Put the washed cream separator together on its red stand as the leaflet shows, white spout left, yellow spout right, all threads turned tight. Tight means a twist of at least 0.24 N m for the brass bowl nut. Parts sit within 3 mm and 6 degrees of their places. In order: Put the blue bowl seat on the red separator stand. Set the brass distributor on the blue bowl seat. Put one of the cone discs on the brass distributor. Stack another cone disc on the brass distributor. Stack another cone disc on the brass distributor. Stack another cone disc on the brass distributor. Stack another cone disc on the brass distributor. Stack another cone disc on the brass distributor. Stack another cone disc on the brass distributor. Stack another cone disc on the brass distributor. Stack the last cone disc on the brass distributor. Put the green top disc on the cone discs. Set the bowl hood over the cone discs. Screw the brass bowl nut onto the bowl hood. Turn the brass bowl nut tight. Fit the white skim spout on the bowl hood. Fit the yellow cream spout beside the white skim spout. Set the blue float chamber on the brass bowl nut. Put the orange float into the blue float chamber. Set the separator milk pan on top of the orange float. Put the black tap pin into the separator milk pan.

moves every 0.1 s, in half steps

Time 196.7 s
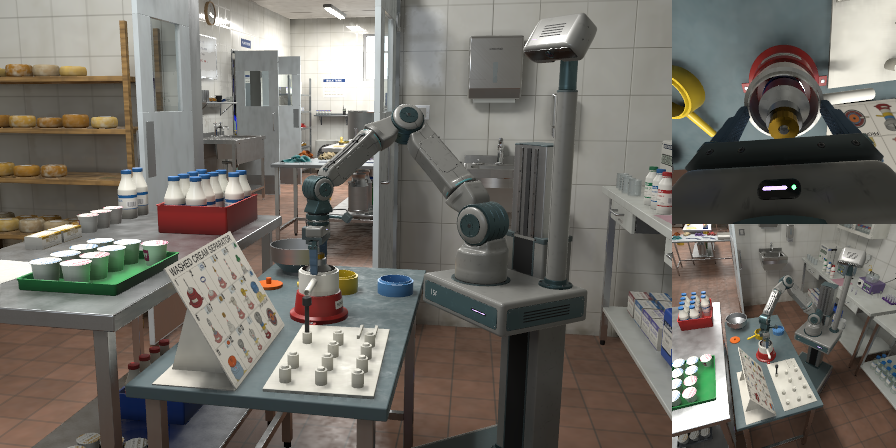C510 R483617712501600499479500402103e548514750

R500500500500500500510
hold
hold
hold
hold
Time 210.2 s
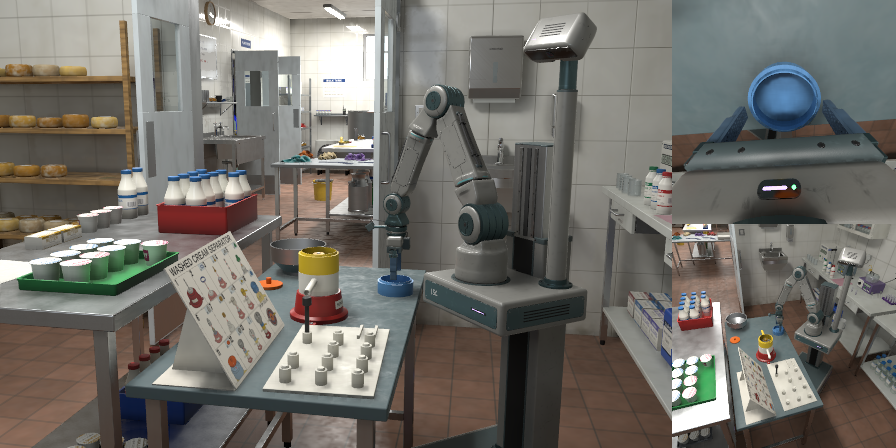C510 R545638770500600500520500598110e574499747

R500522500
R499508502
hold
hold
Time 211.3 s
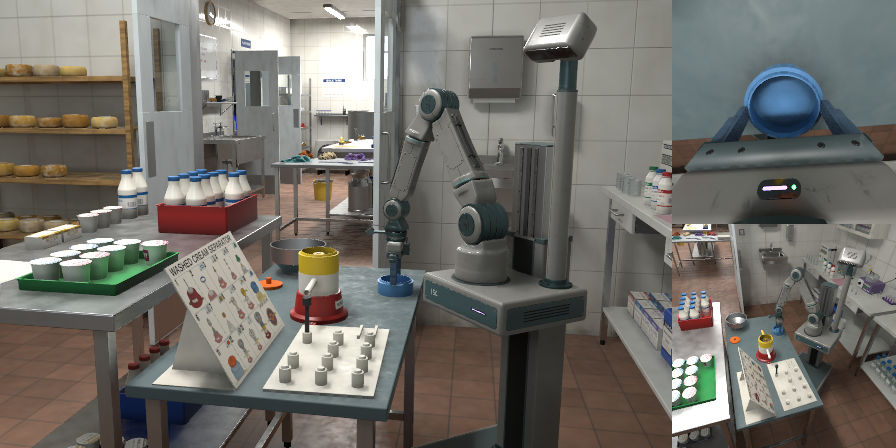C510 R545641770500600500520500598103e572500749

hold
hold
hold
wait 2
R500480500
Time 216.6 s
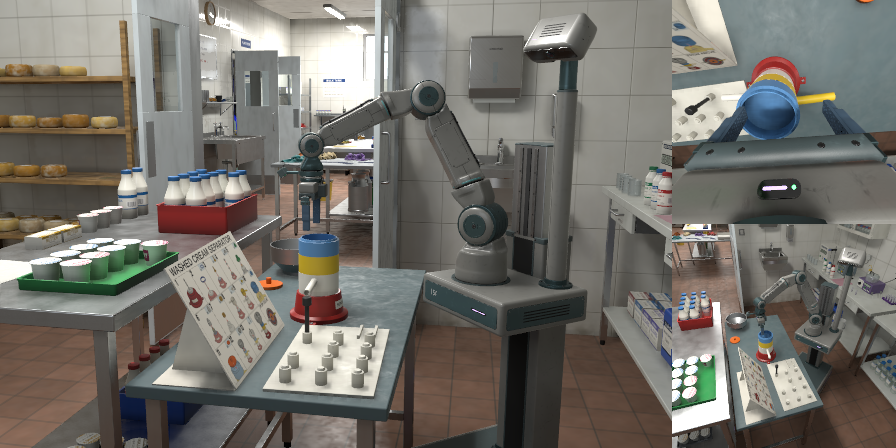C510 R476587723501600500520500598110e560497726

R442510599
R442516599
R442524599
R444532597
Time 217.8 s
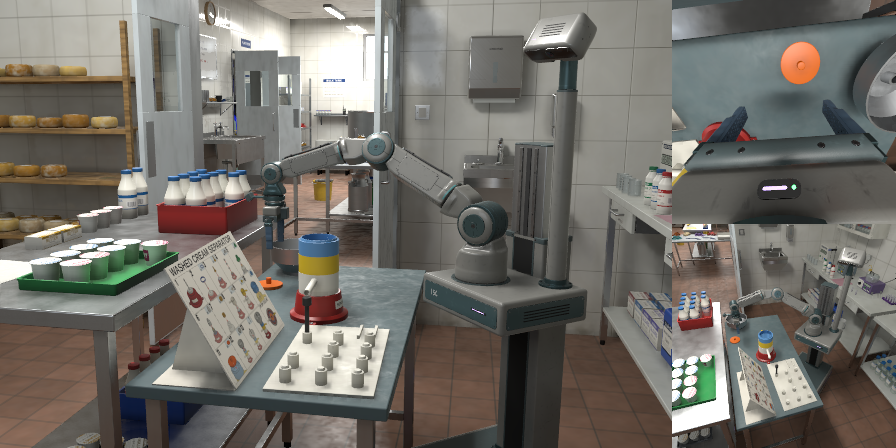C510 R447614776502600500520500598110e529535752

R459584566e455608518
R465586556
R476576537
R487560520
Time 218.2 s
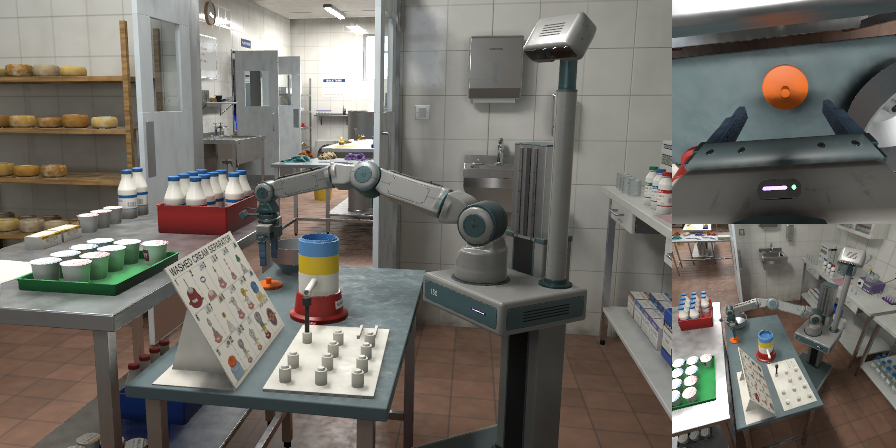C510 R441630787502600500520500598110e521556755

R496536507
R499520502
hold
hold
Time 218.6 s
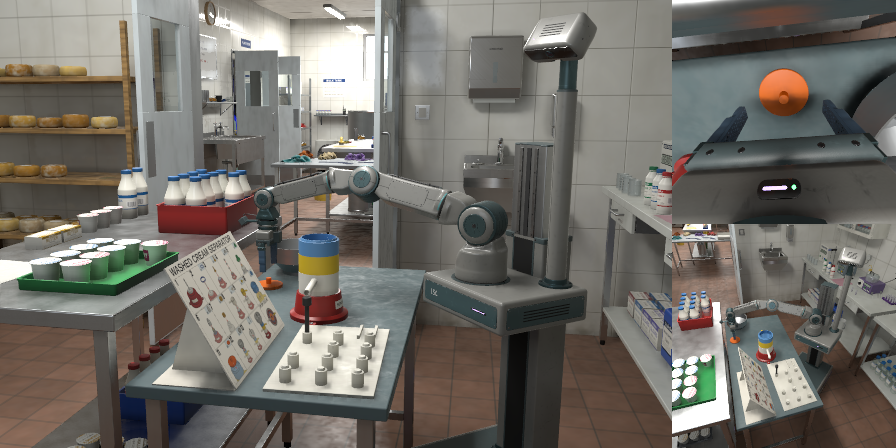C510 R440635788501600500520500598110e520560755

hold
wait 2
R500520500500500500460
R500542500502500501460
R500558500500500500460
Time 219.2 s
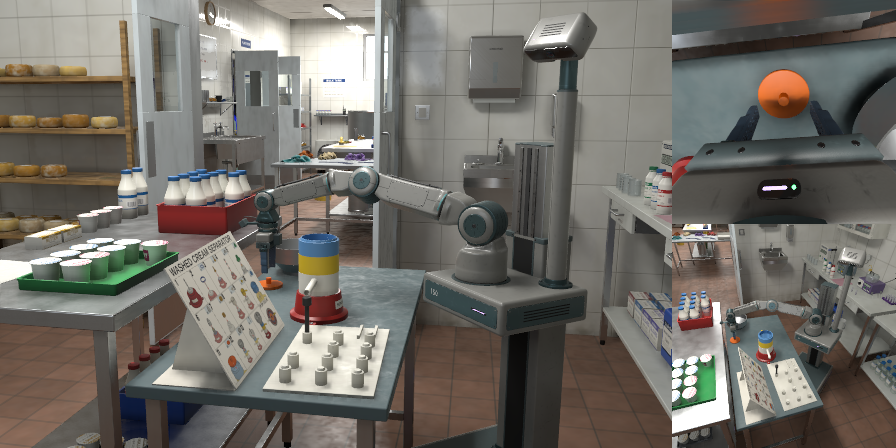C510 R440639788501600501520499598070e519561755

R500554500500500500466
R501540498
R501524498
R500508500
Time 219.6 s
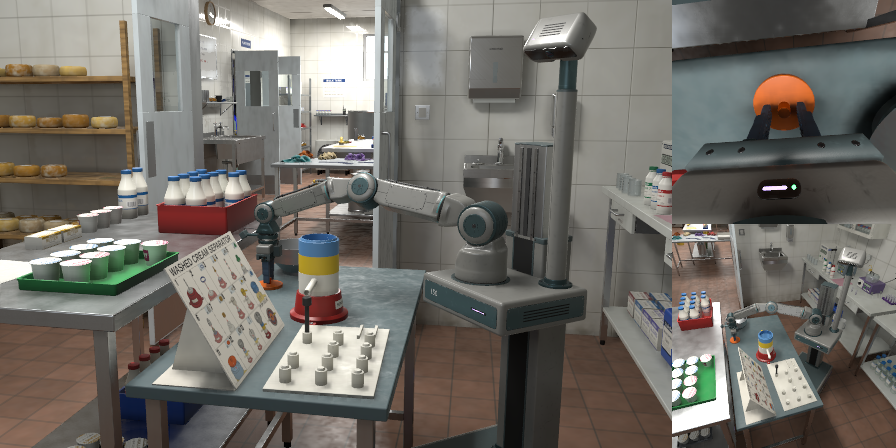C510 R440647788501600501520499598036e519565755

hold
hold
hold
hold
R500500500500500500473
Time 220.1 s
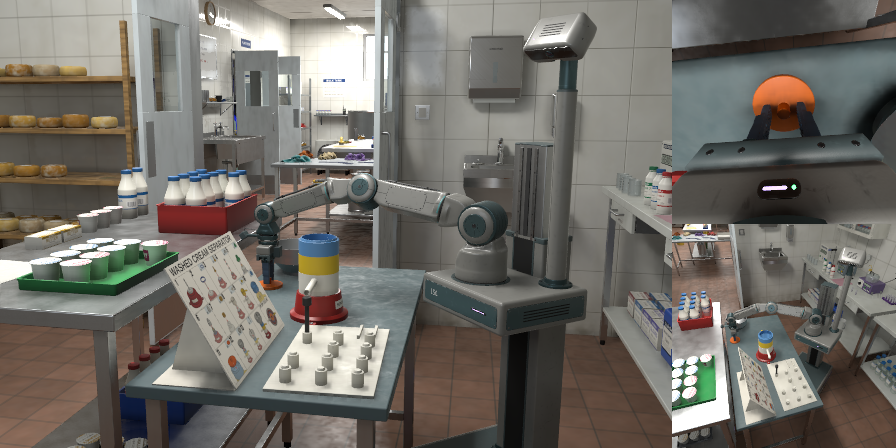C510 R440648788501600501520499598036e519566755

hold
hold
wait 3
R501478498
R502452497
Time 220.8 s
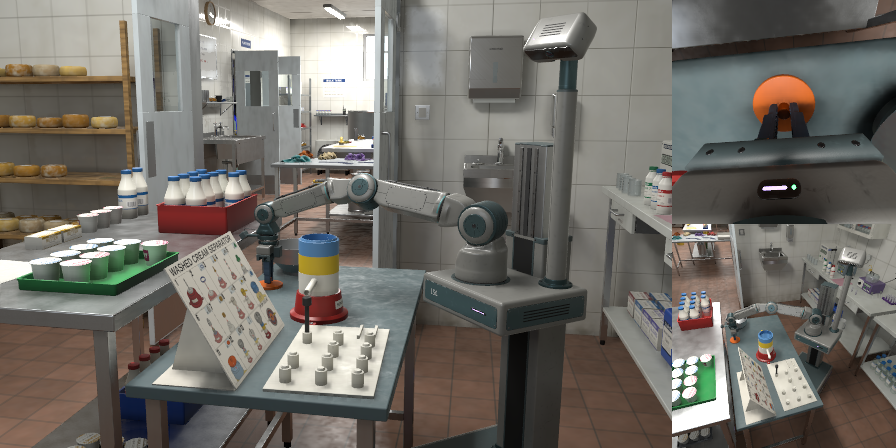C510 R440647788501600500520499598016e519565755

R507418490
R513400477
R524390460
R532392447e544392491
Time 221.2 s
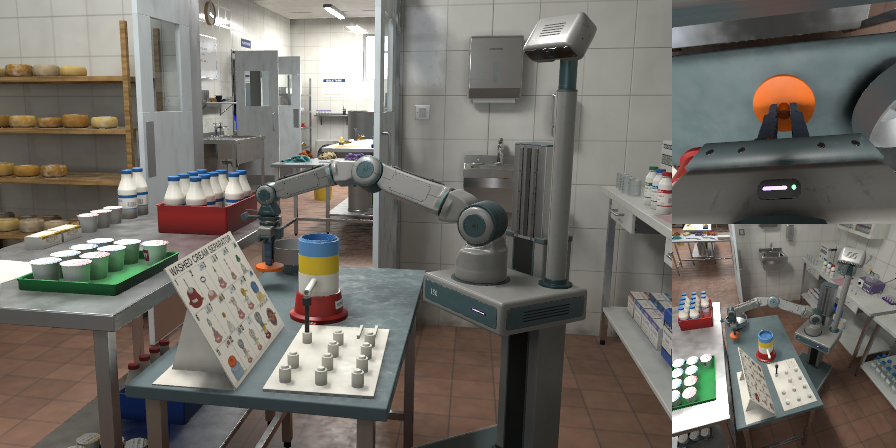C510 R442629784501600501520499598016e523549754

R539400437
R541406431
R545412424
R547418421
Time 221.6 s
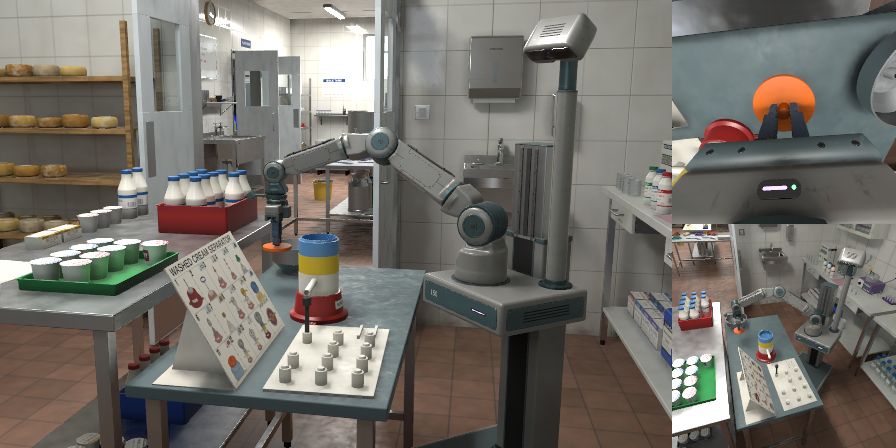C510 R449612772501600501520499598016e533528750

R549424418
R550428413
R552434410e555428460
R554438406e555434460
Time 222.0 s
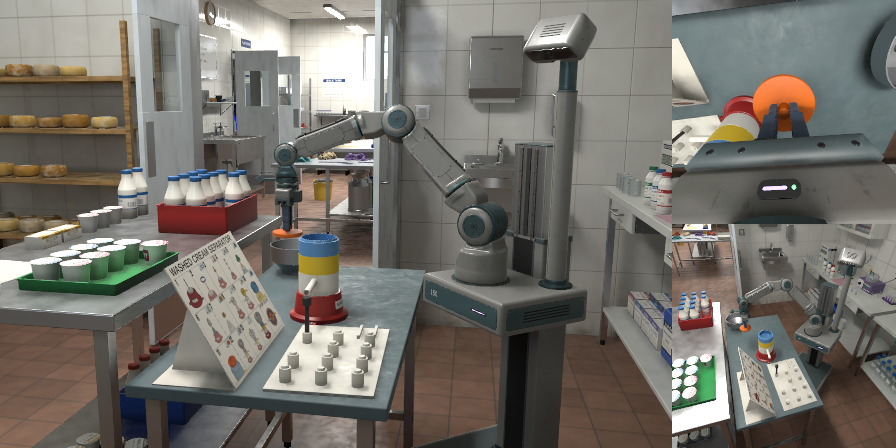C510 R459595753501600501520499598016e544512741

R557446406
R558454401
R560464398
R561472396
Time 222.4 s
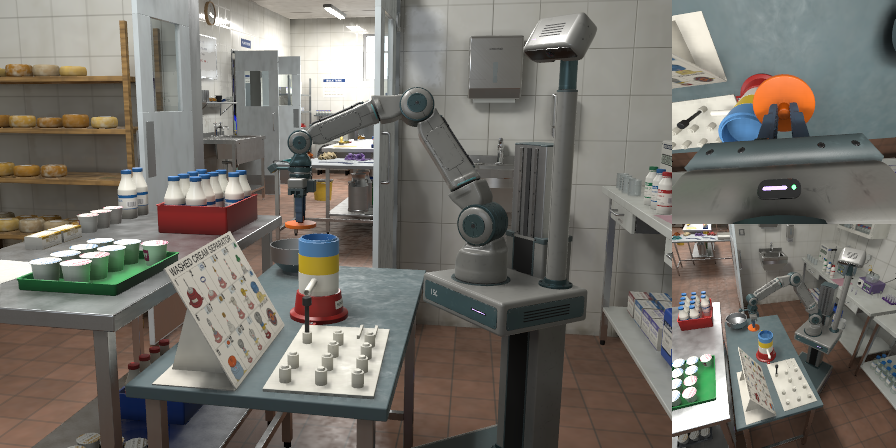C510 R470585734501600500521500598016e555500731

R560480398
R556488403
R544502426
R527516451
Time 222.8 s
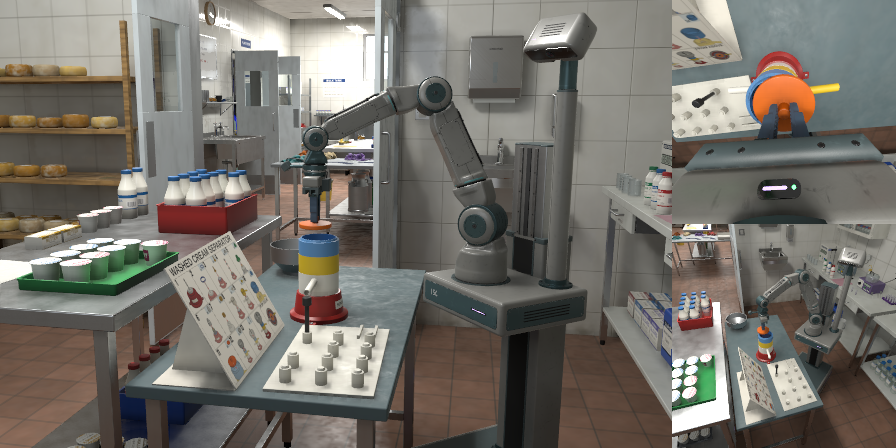C510 R480582716500600500520500598016e564494721

R513520477
R503516492
R501508498
hold
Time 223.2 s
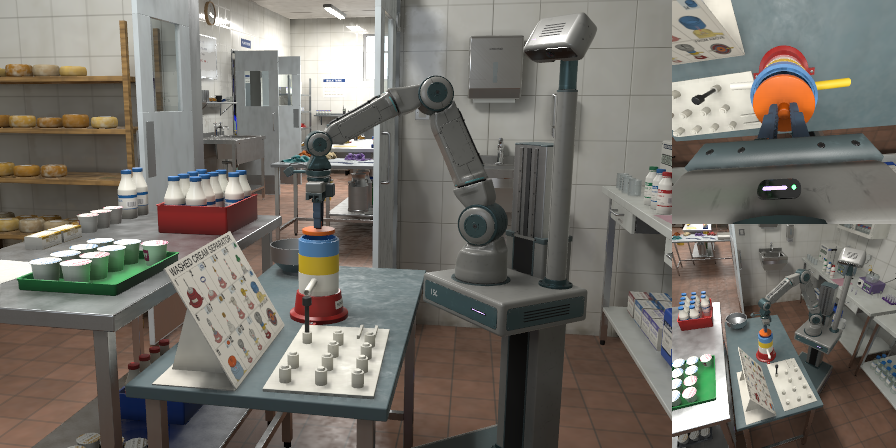C510 R483586712501600500520500598016e564493720

hold
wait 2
R499510502501500498500e493506510
R499522502
R501528503
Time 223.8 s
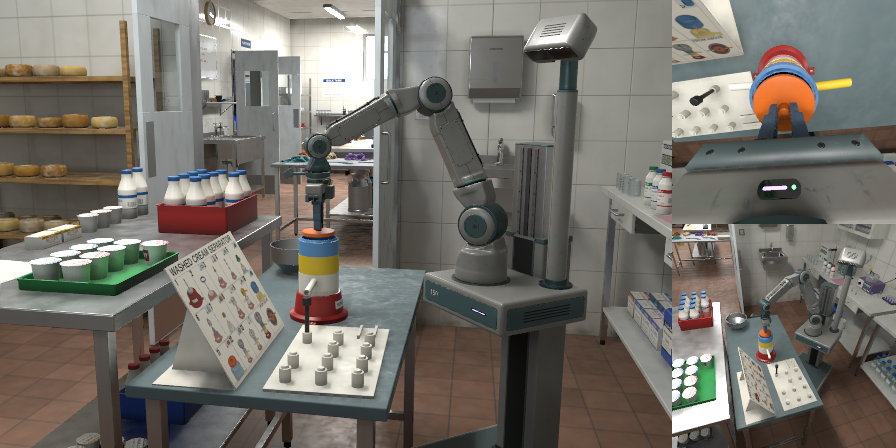C510 R482588712502600500520499598016e563494722

R500528500
R501534498
R500542500
R500536500
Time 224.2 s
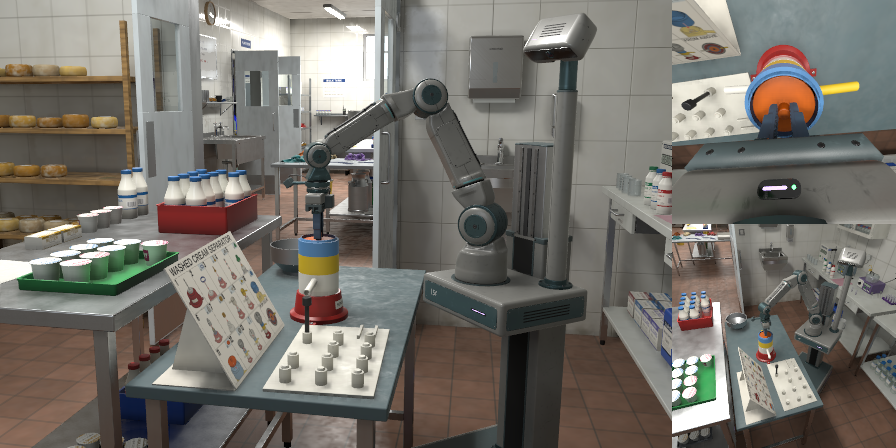C510 R483594712502600500520499598016e560496723

R500520500
R502508501
hold
hold
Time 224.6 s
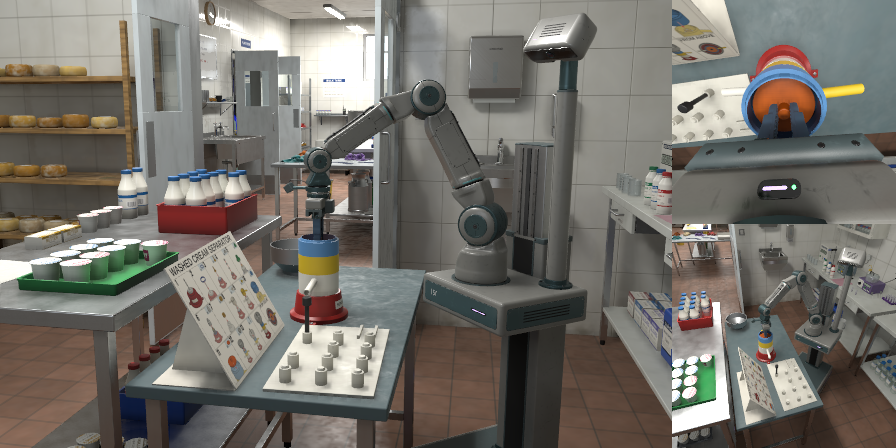C510 R483597712501600500521500598016e559496723

R500502500501500498520
hold
hold
hold
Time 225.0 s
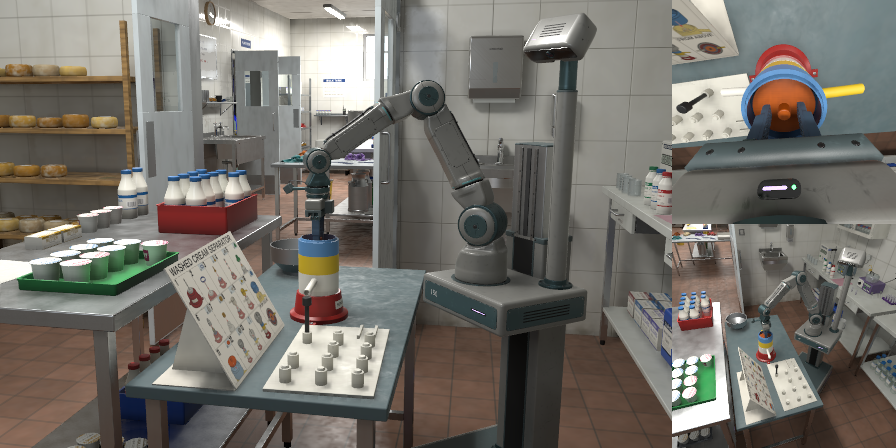C510 R483598712502600500521499598036e559497723

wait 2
R500496500
R500482500e501482503
R500464500e501464503
R500452500e502452501
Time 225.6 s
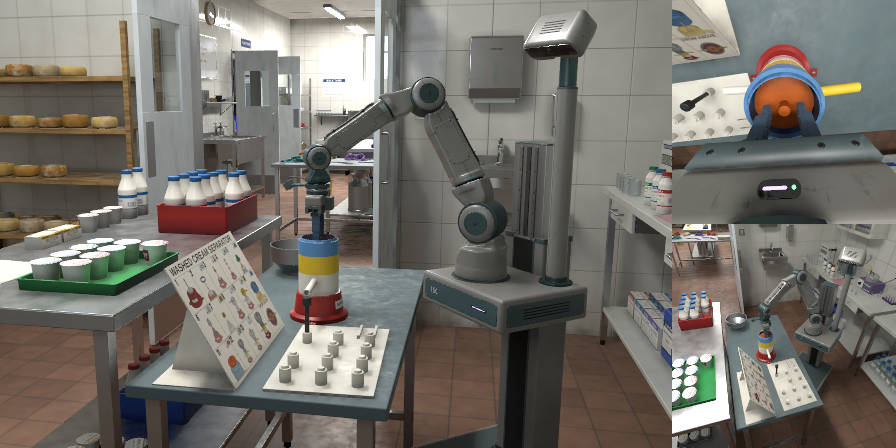C510 R483594712502600500520499598036e559493723

R502450501e503452499
R500452500e503454499
R500464500e496458502
R500484500
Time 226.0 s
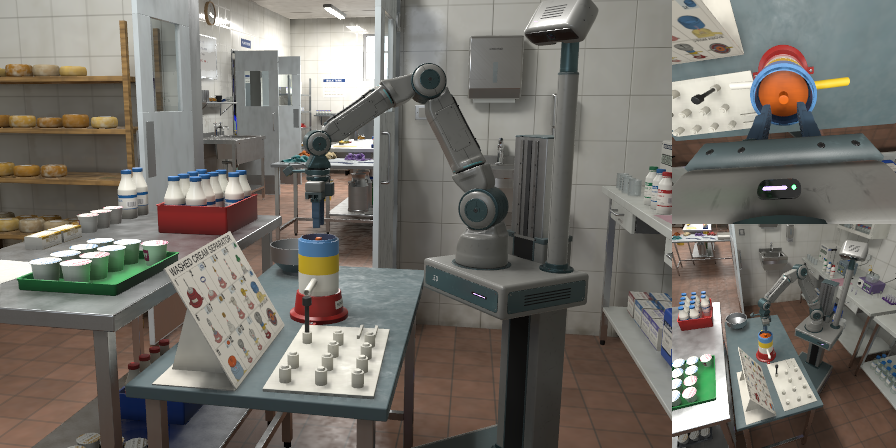C510 R483585712502600500521499598036e559484723

hold
hold
hold
hold
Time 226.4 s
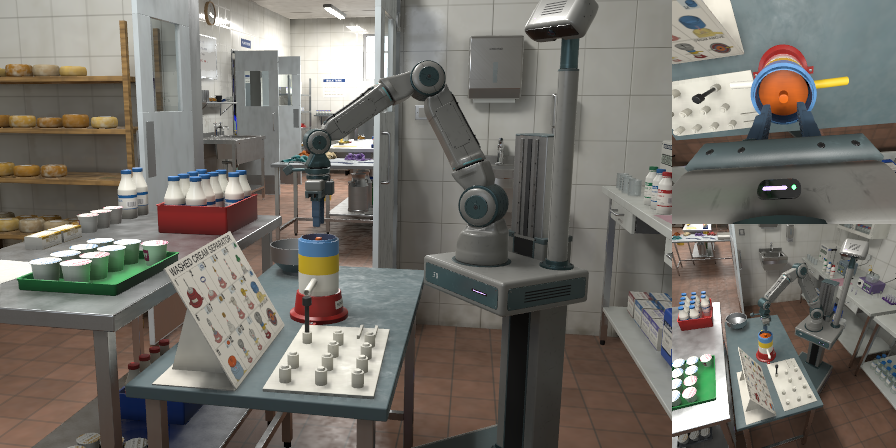C510 R483584712502600500521499598036e559483724

hold
B502500497
B506500486
B513500470
R499500502 B520499452
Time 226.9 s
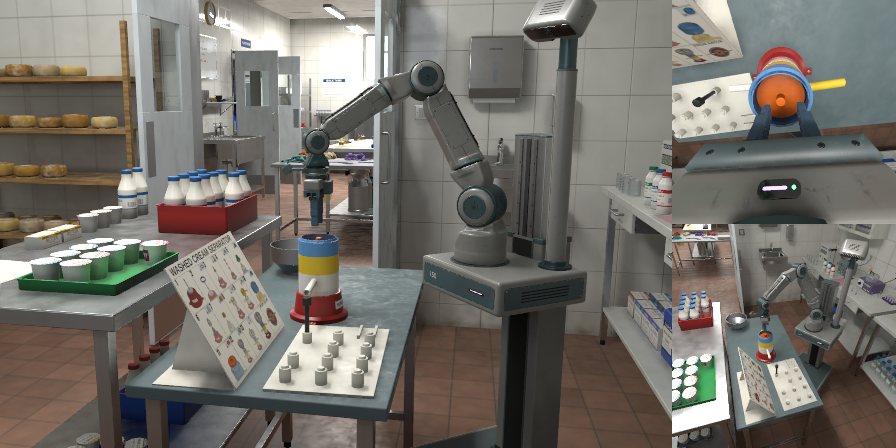C510 R481584715502600500524499597036e557483724

R498500503 B526499438
B531498429
B533498424
B534497421
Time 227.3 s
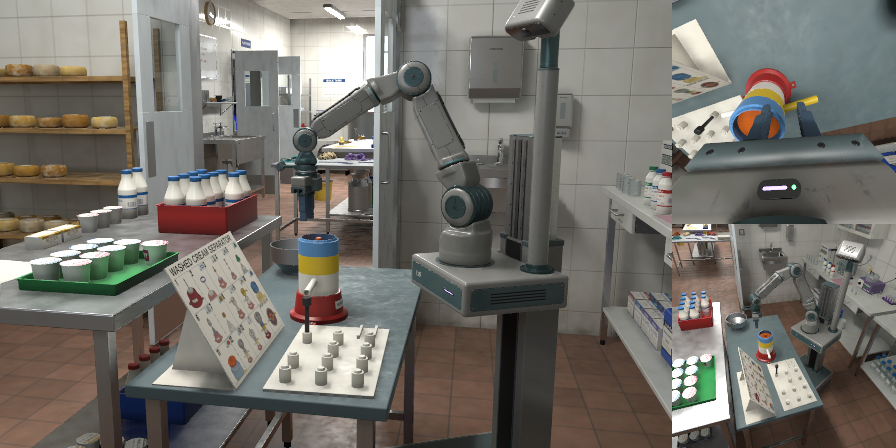C510 R474584732502600500539499592036e550483730

R502500501 B533497423
B531498428
R500500500 B527498440
B522499452
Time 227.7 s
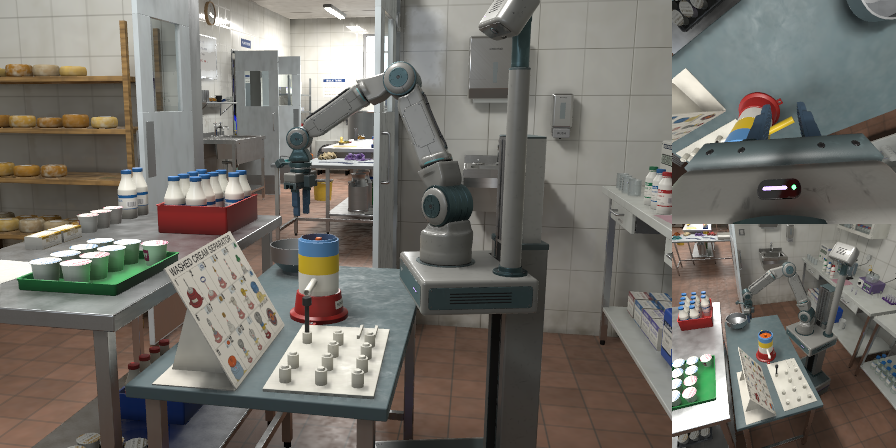C510 R469584756502600500557499582036e543483738

B515499466
R501500498 B508499483
hold
R499498497
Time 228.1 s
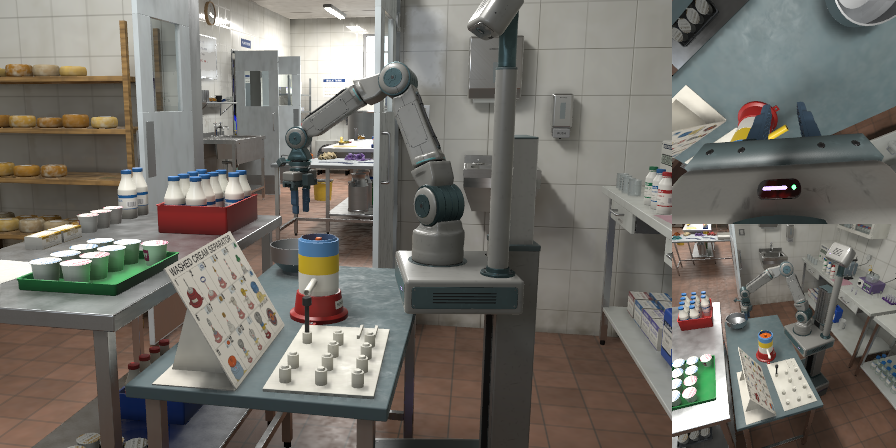C510 R468584766502600499564499577036e541483740

hold
R500500500
hold
hold
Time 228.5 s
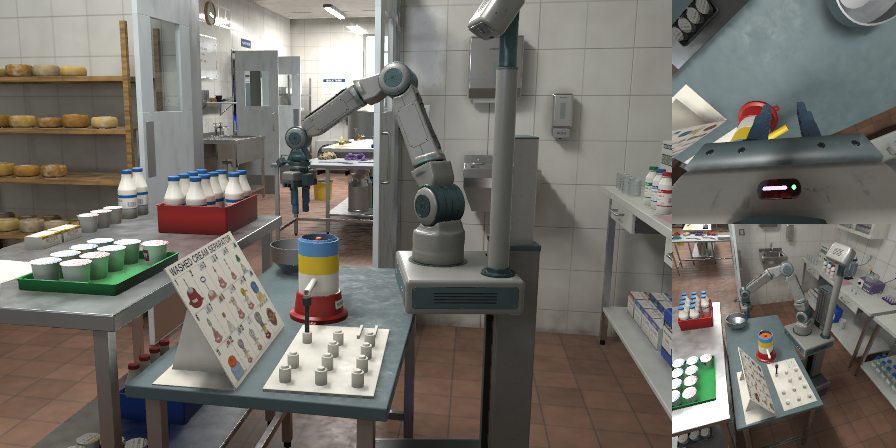C510 R468584765502600499563499577036e541483740

hold
R498508518500500500516 B500500500
R497516541
R494526575
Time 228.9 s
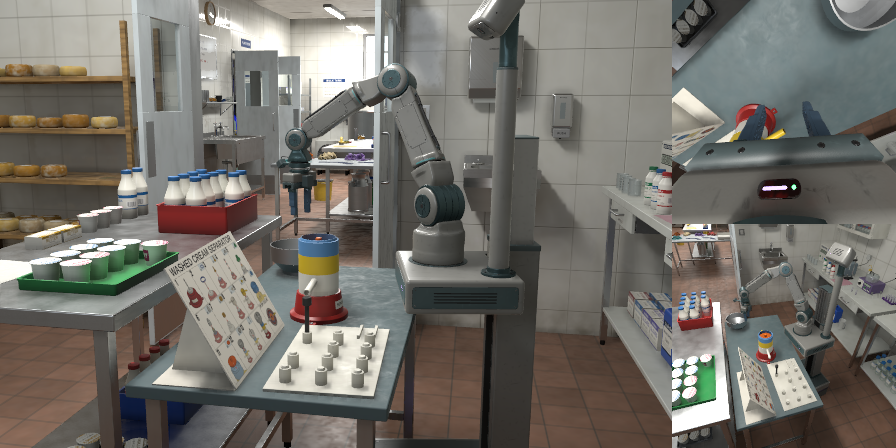C510 R468586768502600499563499577052e540484742

R491534594
R490540606
R490542610
R490540613e483554570
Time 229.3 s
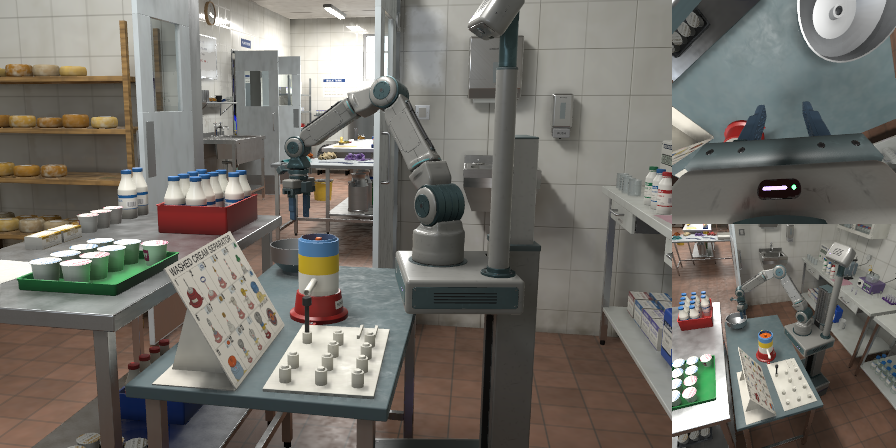C510 R466594791502600499563499577052e536493754

R491542612501500503500e486558569
R490542610e483562566
R490542610e479566561
R488540609e476574558
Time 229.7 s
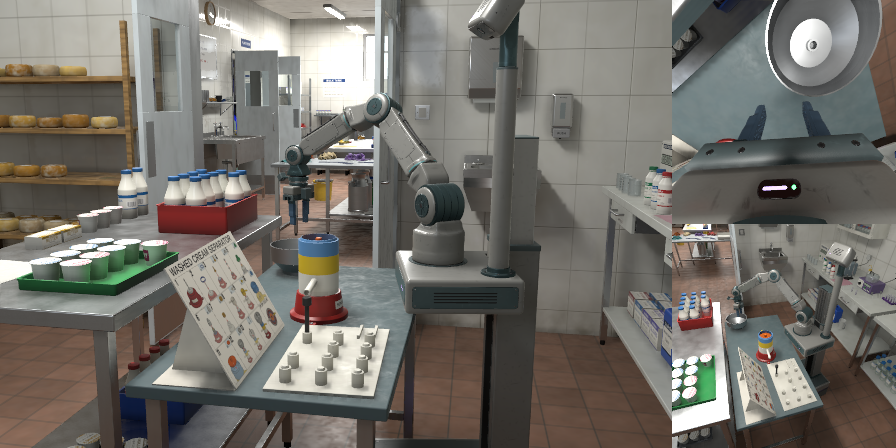C510 R465603813501600499563500577052e532505768

R490542610e477580557
R490548606502500501500
R491554597
R492556571
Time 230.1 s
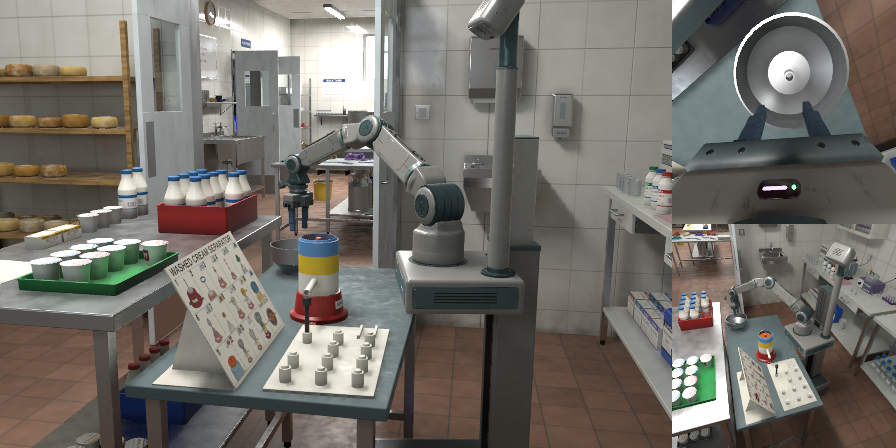C510 R464613833501600499563500577052e527522779

R496550543
R498534518
R499520504
hold
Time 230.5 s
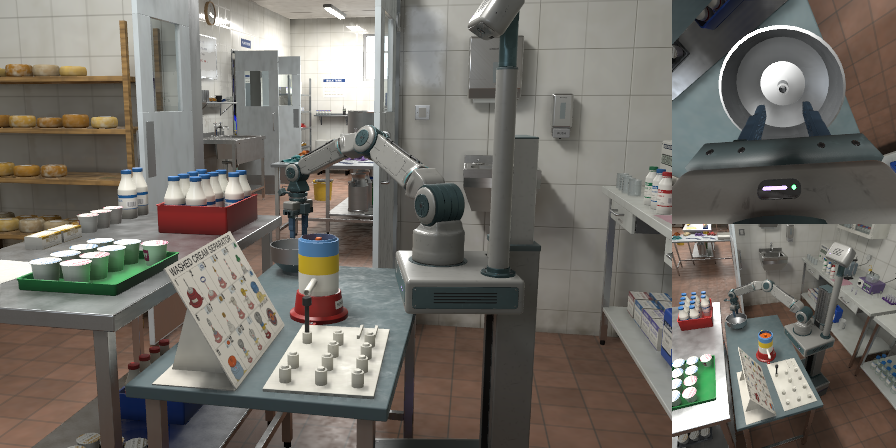C510 R464619837501600499563500577052e525530782

hold
hold
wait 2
R498520499
R497542498
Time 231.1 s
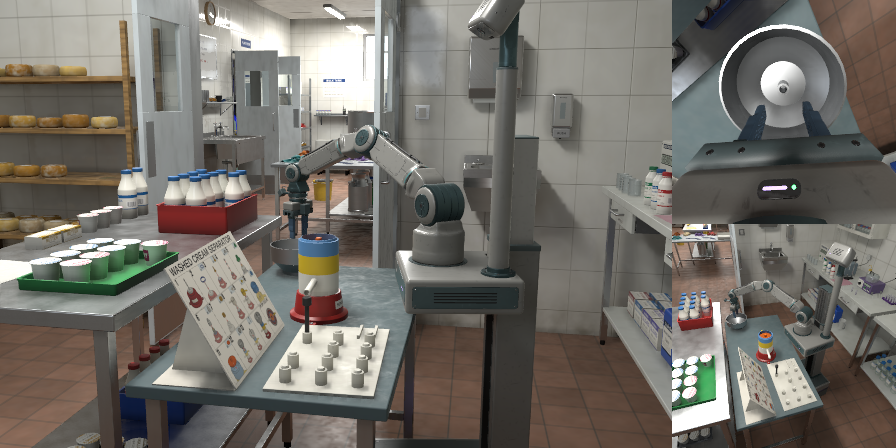C510 R463620837501600500563499577052e524530782

R498566499
R499574502
R500580500
R498580499
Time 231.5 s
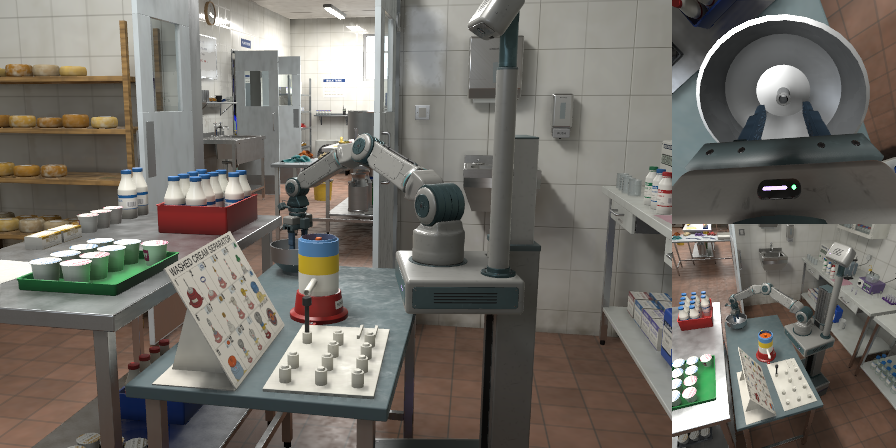C510 R463635837501600500563499577052e522538784

R499572497
R500560500e499538509
R500540500
R502522501
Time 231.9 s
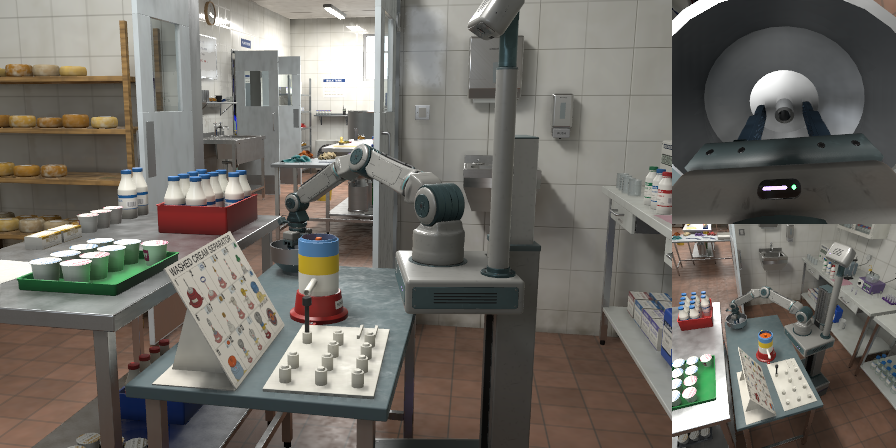C510 R463647837501600500563499578052e521546786

R500506500
hold
hold
R500500500500500500460
